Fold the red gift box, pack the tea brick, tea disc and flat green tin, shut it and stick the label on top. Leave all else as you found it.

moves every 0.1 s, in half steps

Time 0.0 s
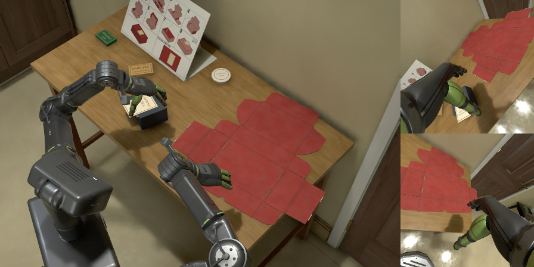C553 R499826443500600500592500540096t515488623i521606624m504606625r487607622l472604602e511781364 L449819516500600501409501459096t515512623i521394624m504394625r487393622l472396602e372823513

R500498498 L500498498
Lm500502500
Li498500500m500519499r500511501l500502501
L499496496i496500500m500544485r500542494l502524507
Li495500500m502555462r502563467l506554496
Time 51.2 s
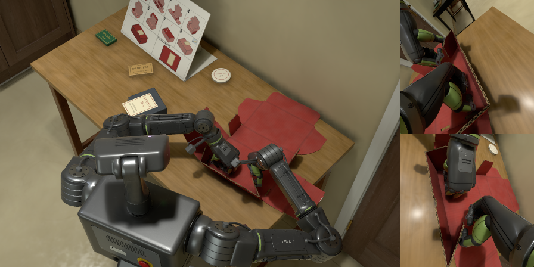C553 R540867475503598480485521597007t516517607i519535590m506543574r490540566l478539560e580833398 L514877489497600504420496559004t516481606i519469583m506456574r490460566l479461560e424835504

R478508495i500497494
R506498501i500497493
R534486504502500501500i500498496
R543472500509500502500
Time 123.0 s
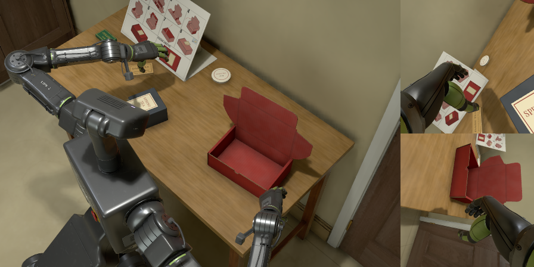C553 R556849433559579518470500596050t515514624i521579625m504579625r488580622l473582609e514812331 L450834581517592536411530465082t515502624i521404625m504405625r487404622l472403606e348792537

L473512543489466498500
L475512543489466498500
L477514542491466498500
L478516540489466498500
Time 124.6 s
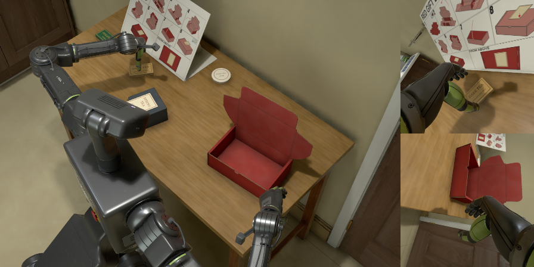C553 R556849433559579518470500596050t515514624i521579625m504579625r488580622l473582609e514812331 L433857612499600507494507400082t515502624i521404625m504405625r487404622l472403606e362801551

L498540509489466498500
L500536508489468498500
L501520504494480499500
L500506500
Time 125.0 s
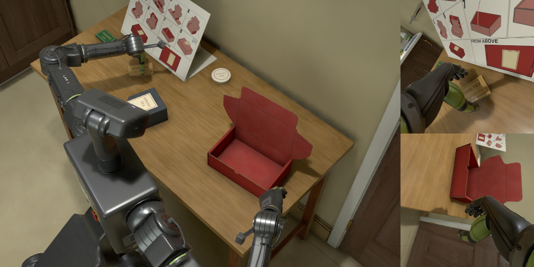C553 R557849433559579518470500596050t515514624i521579625m504579625r488580622l473582609e514812331 L433865613500600500516500401082t515502624i521404625m504405625r487404622l472403606e368805555

hold
hold
L505510497500498500500
L509522496500496500500
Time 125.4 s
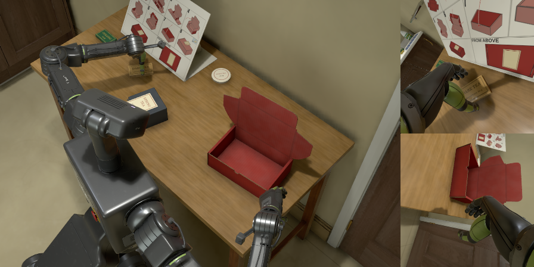C553 R556849433559579518470500596050t515514624i521579625m504579625r488580622l473582609e514812331 L433866613500600500517500401082t515502624i521404625m504405625r487404622l472403606e369805556

L508526498500496500500
L502524500
L500522498
L500518498
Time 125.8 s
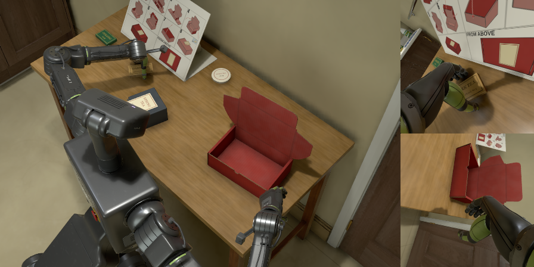C553 R557849433559579518470500596050t515514624i521579625m504579625r488580622l473582609e514812331 L434871613500600500518500402082t515502624i521404625m504405625r487404622l472403606e370806556

L500510498
hold
L500506498
L500506500
Lt500493500i500506500m500507501r500505500l500505502
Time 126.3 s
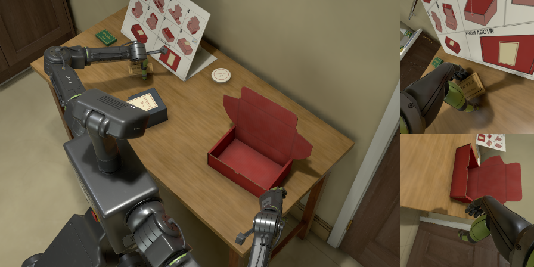C553 R557849433559579518470500596050t515514624i521579625m504579625r488580622l473582609e514812331 L434872613500600501519501402082t515502624i521404625m504405625r487404622l472403606e370807557

L500502498t500487500i500512500m500513501r500511500l500511503
L500498498t500487500i500511500r500511500
Lt500488500i500511500m500512500r500511500l500513501
L501500498t500489500i500512500m500512500r500511500l500512500
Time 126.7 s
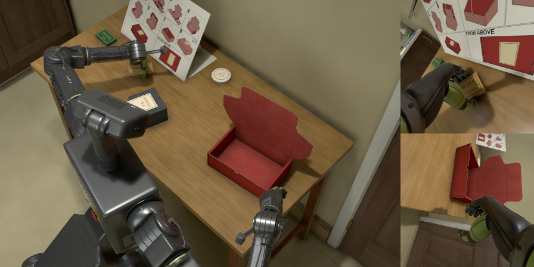C553 R557849433559579518470500596050t515514624i521579625m504579625r488580622l473582609e514812331 L434872613500600501518501402057t515489624i521417625m504416626r487416622l472416609e370806556

Lt500503500i500508500m500512500r500512500l500510500
Lt500494500i500502500m500500499r500501499l500499500
L501498498t501482498i500503499m500499499r501501499
L501482498t501472496i500505499m500499499r501497500
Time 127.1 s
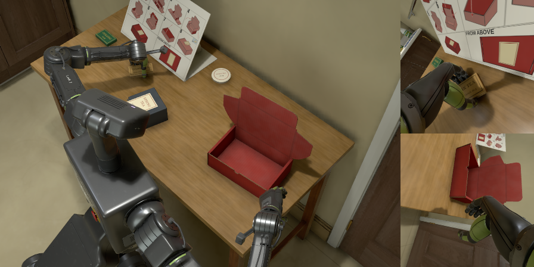C553 R557849433559579518470500596050t515514624i521579625m504579625r488580622l473582609e514812331 L434872613500600500518500402055t515489624i521420626m504419625r487420622l472421610e370806556

L500462500t501476496i500508499m500503499r501502500
L500450500t500477496i500514498m500508499r500503500l500503500
L500452500t499479497r500503499
L500470500
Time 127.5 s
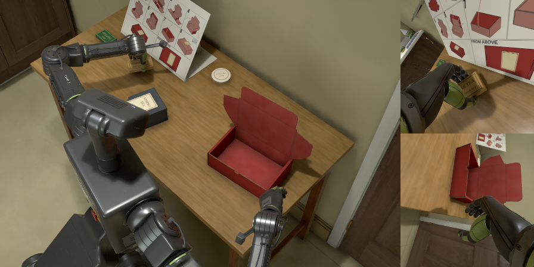C553 R557849433559579518470500596050t515514624i521579625m504579625r488580622l473582609e514812331 L434863613500600500518500402053t516486624i521419625m504418625r487418622l473423609e369805556

Lt500478496
hold
hold
L503488493500516500500
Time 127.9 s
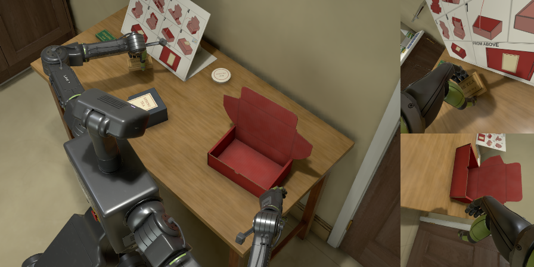C553 R557849433559579518470500596050t515514624i521579625m504579625r488580622l473582609e514812331 L434862613500600500517500401053t515487624i521419625m504419625r487419621l473423609e369805556

L505480487500532500500
L504478483500536500500
L504480483500536500500
L505478485500536500500
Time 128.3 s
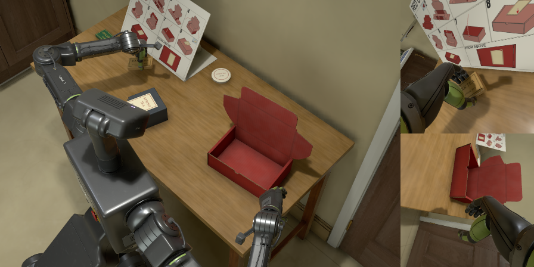C553 R556849433559579518470500596050t515514624i521579625m504579625r488580622l473582609e514812331 L435858609500600500489500401053t515487624i521419625m503419625r487419621l473423609e364802553

L505478485500536498500e476492483
L506478482500536498500
L508478480500536500500i500513499m501507499r500503500
L511476469500536500500
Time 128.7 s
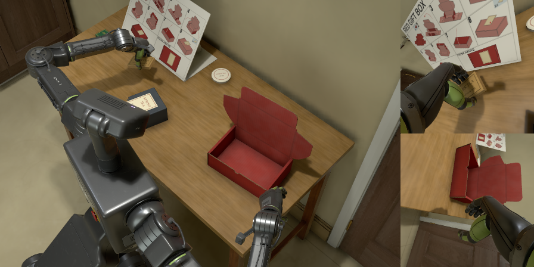C553 R556849433559579518470500596050t515514624i521579625m504579625r488580622l473582609e514812331 L436854606500600500466500406053t515486624i521419625m504419626r487421621l473423609e359800549

L515474460500536500500
L516472453500536500500r500502500
L519472450500536498500
L520474446500536498500
